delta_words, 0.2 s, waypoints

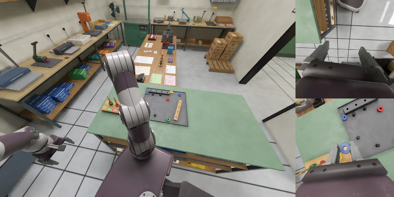R -103 598 547, 22 84 50, 91 0 -40, 35. L -452 590 120, 0 100 0, -32 0 -95, 94. Base. Head -65 50. Camera 802, 0 77 64, 100 0 0

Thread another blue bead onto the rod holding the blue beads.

R left 102 up 3 near 6 ccw 6 close 10 L right 0 tipaway 0 B500500500 E503500
